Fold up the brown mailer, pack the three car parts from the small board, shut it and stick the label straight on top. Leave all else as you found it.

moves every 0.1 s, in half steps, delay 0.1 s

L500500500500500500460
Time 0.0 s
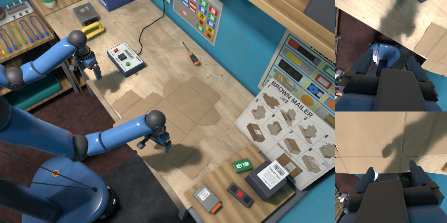C559 R490776370500600500584500445094e415735348 L406761457500600500583500445094e338725422

R481498513500492500500 L498502500502500496460
R457498532500478498500 L494506502504500492460
R430498551500466496500 L486512501504502492460
R409496567500456496500 L480514501500502498460
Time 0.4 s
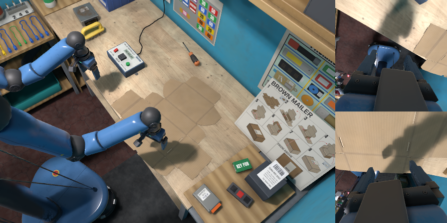C559 R481776376501600500591499458094e408737349 L405762458504600502583498444061e334727421

R401496572502452496500 L476518501498502502469
R401498574502452496500 L476520501498502504500
R401498574502452496500 L474524499498502504500
R403498574502450496500 L472524499498502506500
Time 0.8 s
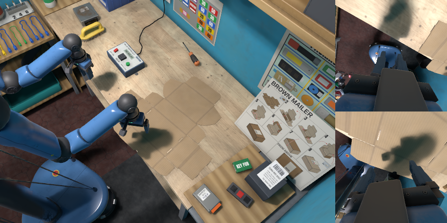C559 R459775393505600502600495494094e394740348 L399767458502600500582499443030e331730420

R401498572500450498500 L472524501500502504500
R397498570500450500500 L472524501500502502500
R393498566500450500500 L476520501500502500500
R392496562500450498500 L480518501500502500500
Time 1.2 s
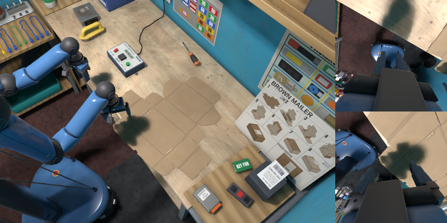C559 R440775406506600503596494527094e388741346 L394771458500600500581500442030e327731419

R386496550502450498500 L482516501500502500500
R383498533502450498500 L486512499500502500500
R379498511502452498500 L492506500
R378498491502456498500 L496502500
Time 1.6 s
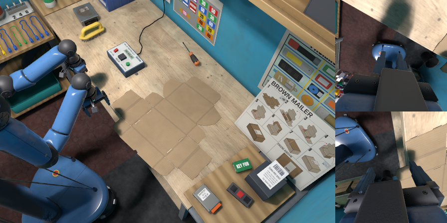C559 R411774415507600506576491564094e381742340 L390775458500600500581500441030e324733418

R391498474500462498500
R409498460500470500500
R441498466500482502500
R477500485
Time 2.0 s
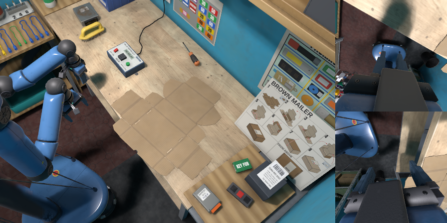C559 R392773408507599508559489580094e380741328 L390775458500600500581500441030e323733418

hold
hold
R500500500
hold
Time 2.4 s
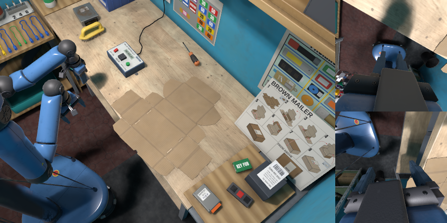C559 R391774408506599508559490580094e380741328 L390775458500600500581500441030e323733418

hold
R498500498 L500498498
R498500498
hold
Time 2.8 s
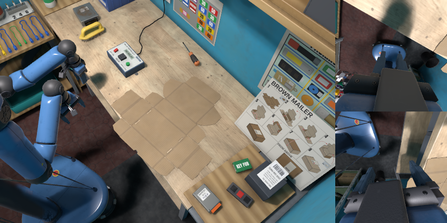C559 R391774408506599508559490580094e380741328 L390775458500600500581500441030e323733418

hold
B500499500
B502494499
B504484496
B506473494
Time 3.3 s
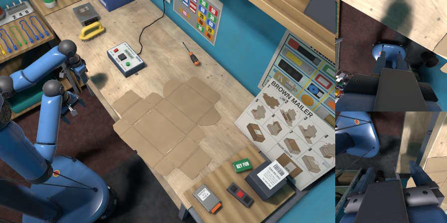C559 R393773407507599508560490580094e383741326 L393775457501600500580499440030e327733417

L508500496 B509464492
B511455490
B513448489
B514443488
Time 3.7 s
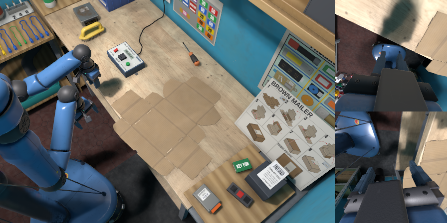C559 R411774399507599508562490578094e395741321 L412775449500600500579500438030e341734412

B515439486
B515437486
B515437486
B515438486
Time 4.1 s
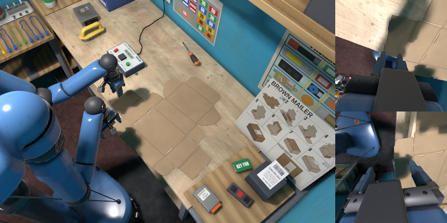C559 R443774384507599507565490575094e426741305 L446775434500600500576500435030e376734399

B514441487
B513446488
R496498502 B511453490
B509462492
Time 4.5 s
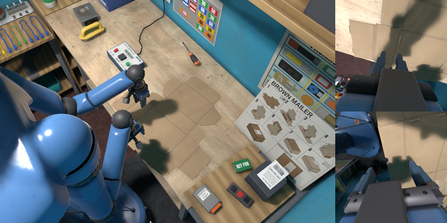C559 R468774371506600507568490573094e447741293 L473775421499600500573501432030e401733389

B507471493
B505481495
B502491498
hold
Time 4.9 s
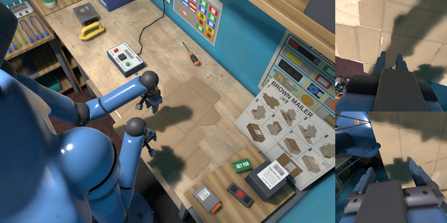C559 R477774365507600507569490572094e455741288 L483775415499600500572501431030e411733384

hold
hold
hold
hold
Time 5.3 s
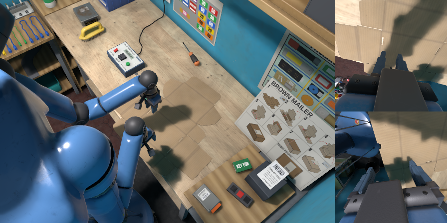C559 R476773366507599507569490572094e455741288 L481775416500600500572500431030e410734384

R510534496 L508534496
R514568497 L512570494
R514578499500498500500 L512582494
R514572499 L510576496
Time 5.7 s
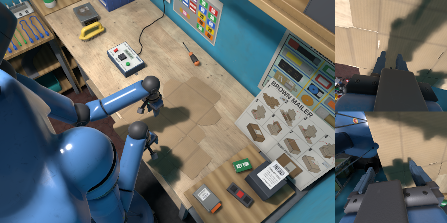C559 R478783365507600507569490572094e454741286 L484785415499600500572500431030e410734384

R508544498 L506556498
L502534498
R500500500 L500516498
R500500500502500500500
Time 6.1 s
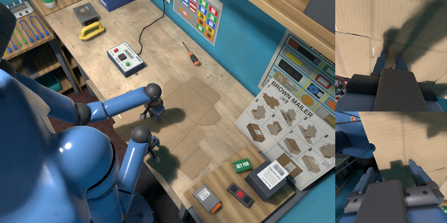C559 R480791365507600507568490572094e453740284 L485795415500600500572500431030e411733384

hold
hold
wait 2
R502498500
R502498502
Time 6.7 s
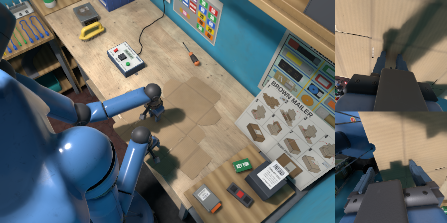C559 R480791365507599508568490572094e453740284 L485795415500600500572500431030e411733384

hold
hold
hold
L500506500
L500510500
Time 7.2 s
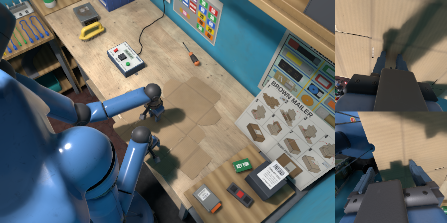C559 R480791365507599508568490572094e453740284 L485795415500600500572500431030e411733384

hold
hold
hold
hold
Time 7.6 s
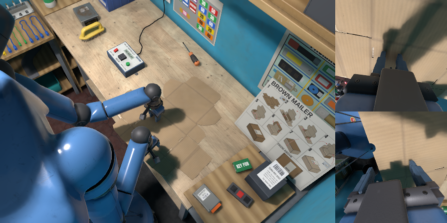C559 R480791365507599508568490572094e453740284 L485795415500600500572500431030e411733384

hold
R502502502
hold
R504500502
hold
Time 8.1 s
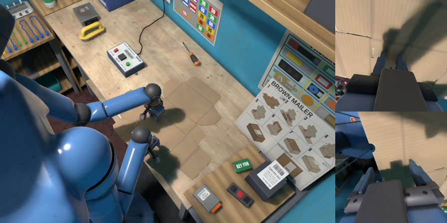C559 R480791365507599508568490572094e453740285 L485795415500600500572500431030e411733384

hold
R502518504 L500514500
R504532508 L500516500
R506524510 L500518500
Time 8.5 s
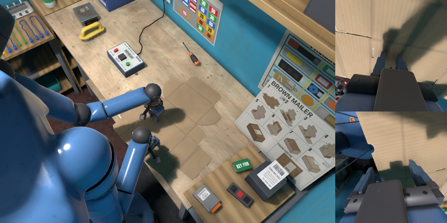C559 R480794366507599508568490572094e453741285 L485795415500600500572500431030e411733384

R510510512
R513502515
R515500515
hold
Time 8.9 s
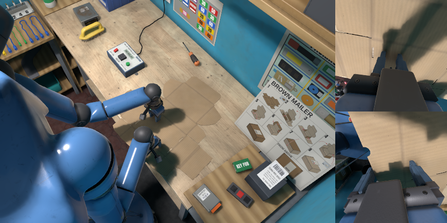C559 R482796368506600507568491572094e454741288 L485795415500600500572500431030e412733384

L498518498
hold
hold
R510494512
R511486514
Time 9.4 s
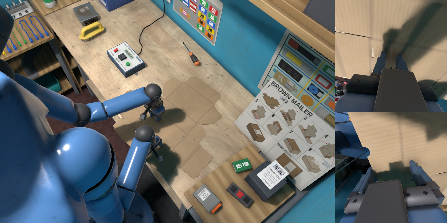C559 R482796368506600507568491573094e454741288 L485795415501600501573500431030e412733384

R509480516
R507474516
R513458521
R521444529
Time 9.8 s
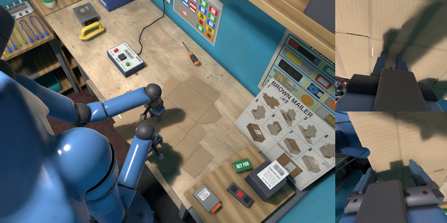C559 R484790369506600506568491573094e455741291 L485795415501600501573500431030e412733384

R529442537
R536450545
R542468552
R548486556
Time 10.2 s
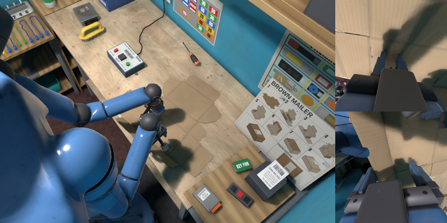C559 R490779376506600507568491573094e458742301 L485795415501600501573500431030e412733384

R552502556
R552512554
R548522550
R542532546
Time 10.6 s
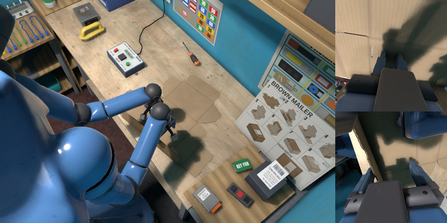C559 R500781387506600507568491572094e464740313 L485795415501600500572500431030e412733384

R536544539
R529552531
R519546519
R517546515
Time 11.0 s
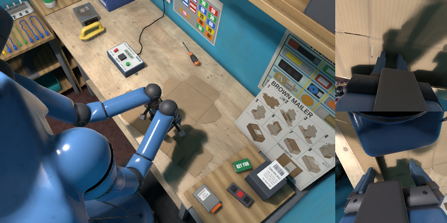C559 R505787393504600506568493573094e468739319 L485795415501600501572500431030e412733384

R516546513
R514548513
R514546511
hold
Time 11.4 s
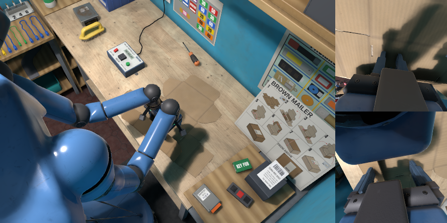C559 R505789393502600504568496573094e469738321 L485795414501600501572500431030e412733384

hold
hold
hold
hold
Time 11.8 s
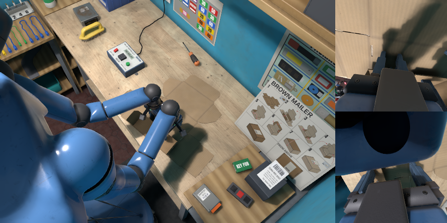C559 R506790394504600505568494573094e468738320 L485795414501600500572500431030e412733384

hold
hold
R504496502506498492500 L498516502
R498468498506494492500 L500514502
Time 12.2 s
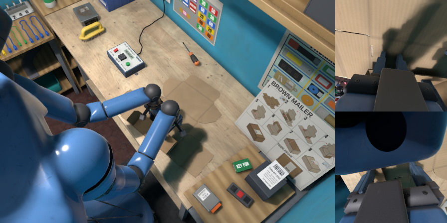C559 R506789394504600506568493573094e468739320 L485795414501600500572500431030e411733384

R489454486
R475450471
R466454461
R462460454500500500476
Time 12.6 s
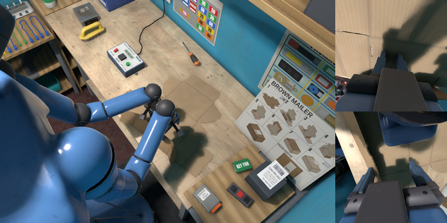C559 R501779388507599508566489574094e464740313 L485795414500600500572500431030e411733384

R461466434500498502500
R461474412502498504460
R464484399500500502460
R468494395500500500466
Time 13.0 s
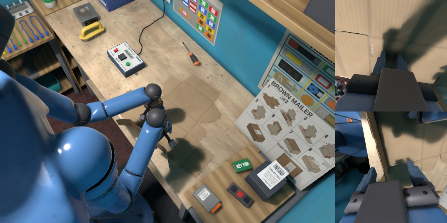C559 R492773370506599509566489574070e457742297 L485795414500600500572500431030e411733384

R474508397502500496500
R482522405504500492500
R494548436508500488500
R505572470513500486500
